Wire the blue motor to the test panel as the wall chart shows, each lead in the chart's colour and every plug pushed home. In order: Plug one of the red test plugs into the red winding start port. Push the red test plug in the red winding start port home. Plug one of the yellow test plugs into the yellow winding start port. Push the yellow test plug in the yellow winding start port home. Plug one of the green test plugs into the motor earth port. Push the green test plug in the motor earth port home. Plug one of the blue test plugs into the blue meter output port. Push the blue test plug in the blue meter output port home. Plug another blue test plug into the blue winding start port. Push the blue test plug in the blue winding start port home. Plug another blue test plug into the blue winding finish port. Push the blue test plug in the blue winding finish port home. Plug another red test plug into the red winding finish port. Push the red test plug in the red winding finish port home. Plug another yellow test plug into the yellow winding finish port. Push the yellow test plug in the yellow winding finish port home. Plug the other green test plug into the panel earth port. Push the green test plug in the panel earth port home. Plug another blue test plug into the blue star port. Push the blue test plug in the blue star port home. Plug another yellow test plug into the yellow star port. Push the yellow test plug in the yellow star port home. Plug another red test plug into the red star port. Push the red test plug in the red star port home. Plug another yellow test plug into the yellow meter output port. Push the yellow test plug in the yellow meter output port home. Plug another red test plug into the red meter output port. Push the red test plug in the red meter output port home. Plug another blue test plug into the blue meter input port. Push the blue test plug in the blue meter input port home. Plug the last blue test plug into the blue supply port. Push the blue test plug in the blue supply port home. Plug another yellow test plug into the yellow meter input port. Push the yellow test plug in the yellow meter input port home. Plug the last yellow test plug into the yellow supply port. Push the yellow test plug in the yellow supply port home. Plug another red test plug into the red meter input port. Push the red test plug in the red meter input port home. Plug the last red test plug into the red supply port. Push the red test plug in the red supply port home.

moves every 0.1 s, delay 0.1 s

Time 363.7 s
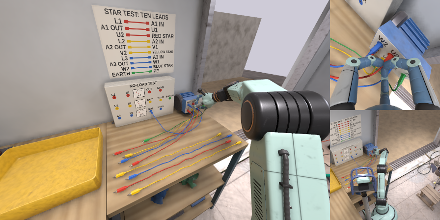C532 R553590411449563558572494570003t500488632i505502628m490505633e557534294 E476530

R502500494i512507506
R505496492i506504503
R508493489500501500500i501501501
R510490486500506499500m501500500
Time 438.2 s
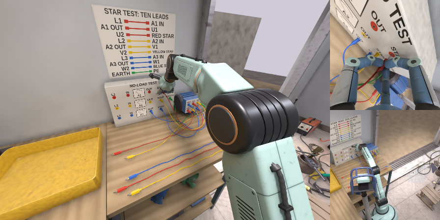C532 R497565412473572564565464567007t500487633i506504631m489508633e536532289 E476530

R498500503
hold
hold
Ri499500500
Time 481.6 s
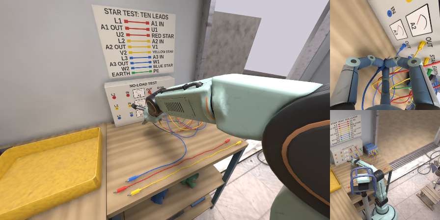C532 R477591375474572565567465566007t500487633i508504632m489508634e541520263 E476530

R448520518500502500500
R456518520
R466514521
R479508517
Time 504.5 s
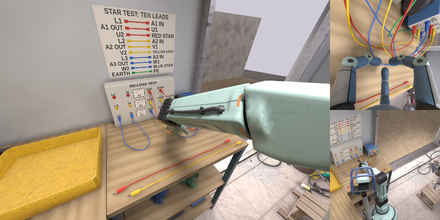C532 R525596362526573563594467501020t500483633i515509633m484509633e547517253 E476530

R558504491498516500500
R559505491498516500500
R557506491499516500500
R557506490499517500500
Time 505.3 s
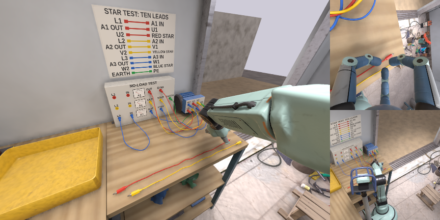C532 R576601354548577541585469458020t500483633i515509633m484509633e544517248 E476530

R551506492499515500500
R539505495499512500500
R526503496499508500500
R513501498
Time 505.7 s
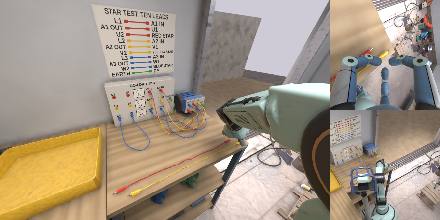C532 R595603350554579530576470443020t500483633i515509633m484509633e543518254 E476530

hold
R500500500500501500500
hold
hold
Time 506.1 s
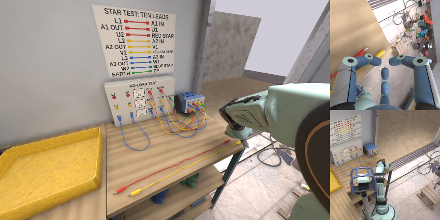C532 R597603350555579529575469441020t500483633i515509633m484509633e543518255 E476530

R505505504500501499500t500498500i501500500m499501500
R510511507500502499500
R515515510500503500500
R517518511500504500500
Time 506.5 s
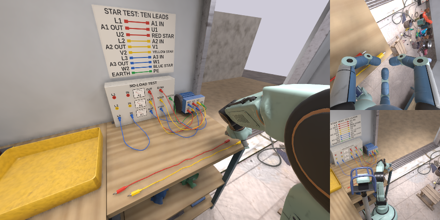C532 R600606352556578527574469440022t500481633i516509633m484510633e544518258 E476530

R513518509500503500500
R507515505
R499511499501501500500
R494507497
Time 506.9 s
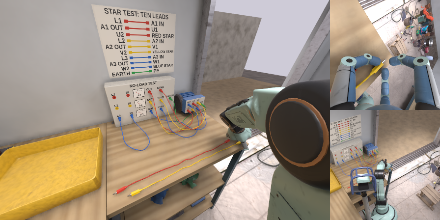C532 R605614355557579525571469437022t500481633i516509633m483510633e546521267 E476530

R493504497
R496505498
hold
R499504499
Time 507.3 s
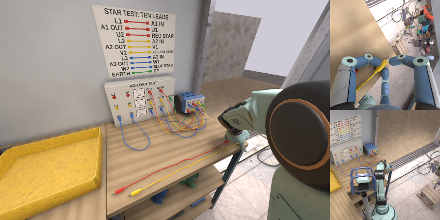C532 R602615354556578526571470436021t500483631i516509633m484510633e546520267 E476530

Rt500497502m499499500
hold
Rt500503502i496497500m503496500
Rm503497500
Rt500504501i496497500m504497500
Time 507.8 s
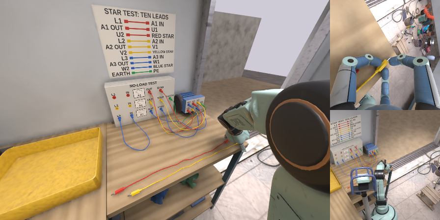C532 R602615354556579526571471436017t500484632i515508633m485509632e546520267 E476530

Rt500504500i495498500m504498500
Rt500502500i495498500m504498500
Rt500499500i495498500m499500500
Ri495497500
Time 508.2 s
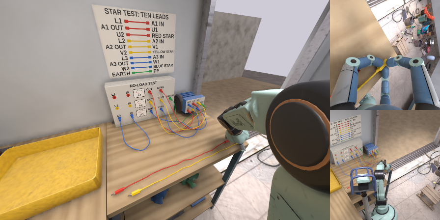C532 R602615354556579526571470436009t500487633i510506633m488508633e546520266 E476530

Rt500502499i498499498m502498498
Rt500504498i496498497m506496497
Rt500505498
R501503499
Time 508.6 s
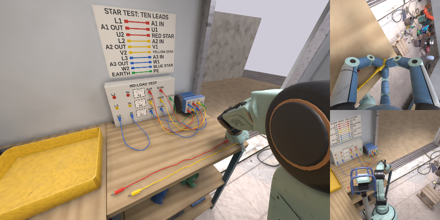C532 R602615354556578526571470436008t500487633i508505632m488508633e546520267 E476530

R501500499
R501495499i498499499
R498484498
R494476497t500503498i501501501m503495497
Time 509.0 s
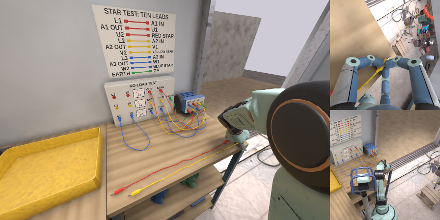C532 R602613354557578525571469437007t500487633i507504631m489508633e546520266 E476530

R493475497
R495480498i502501502m503495496
R497488499
hold
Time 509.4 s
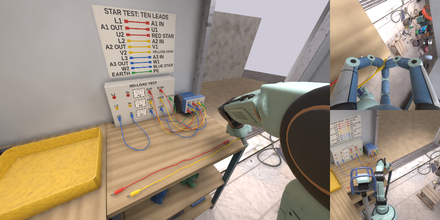C532 R600604352557578526571469437008t500487633i508505632m489508633e544519260 E476530

hold
hold
R497497506500495500500
R492493513500489499500
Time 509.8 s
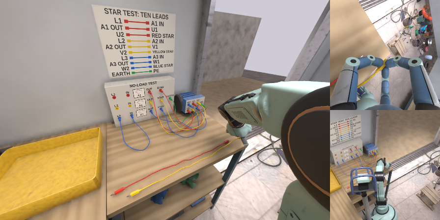C532 R599603353556578526572469437008t500487633i508505632m488508633e544519260 E476530

R486488521501482499500
R481484527501475499500
R477482530502471498500
R474482530502468498500t500504497i499499500m504494496
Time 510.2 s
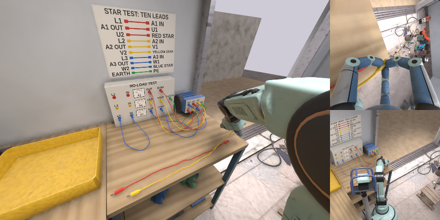C532 R592597363547577543587468462008t500487633i508505632m488508633e544518258 E476530

R472484525502468499500m505494496
R471484520502468500500
R470485517503468500500
R468486515503467500500m505494495
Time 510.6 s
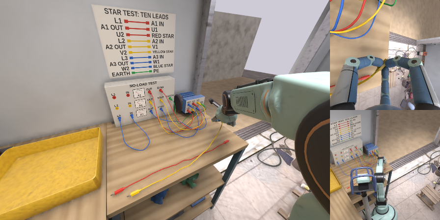C532 R579590374524575561594466504008t500487633i508505632m488507633e543518255 E476530

R465486511503467500500
R461487508503468501500
R454487506503469501500
R449488505503471501500
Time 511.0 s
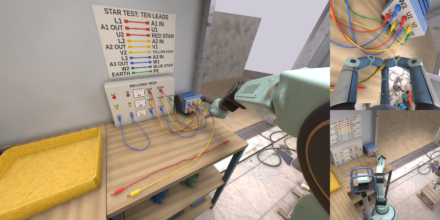C532 R562584378493573569582465546008t500487633i508504632m488507633e543518254 E476530

R445489502502474501500
R442491500501478502500
R442493498501483502500
R440494497501486502500
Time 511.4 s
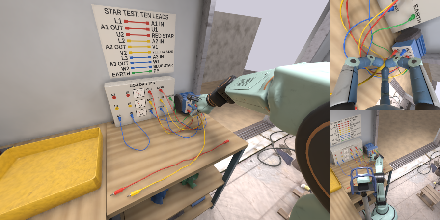C532 R538580379469571564561463570008t500487633i508504632m488507633e543518255 E476530

R440496497500492501500
R439498498
R440499499500501501500
R440501499500503501500
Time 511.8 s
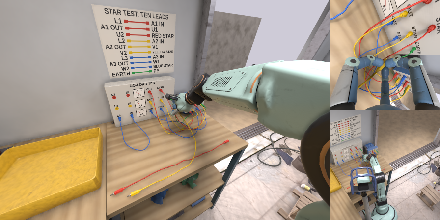C532 R512578378463570561555463575008t500487633i508504632m488507633e544518255 E476530

R440502500499505501500
R439503501499506500500
R440503503500506500500
R439504504500506501500m504495496
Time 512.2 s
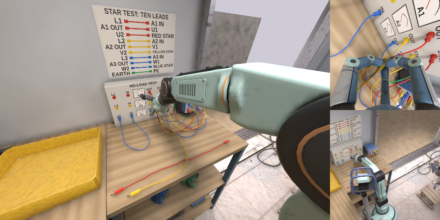C532 R485579378469571563561464571008t500487633i508504632m488507633e543519260 E476530

R442506506500505501500m505495496
R445507510
R452506513500501501500m504495496
R464505515m505495496
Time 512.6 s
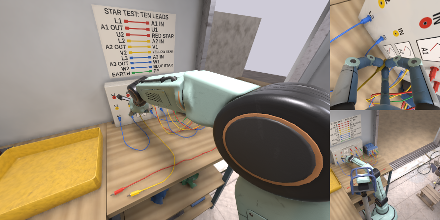C532 R461582382472571565565464567008t500487633i508504632m488507633e533525272 E476530

R479503513
R490502510m504495496
R497501505t500504497
R500500501501500500500m504496497
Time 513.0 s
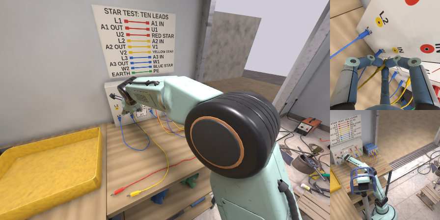C532 R452583387472571565565465567008t500487633i508504632m488507633e526530280 E476530

R500500500
hold
hold
R498500504
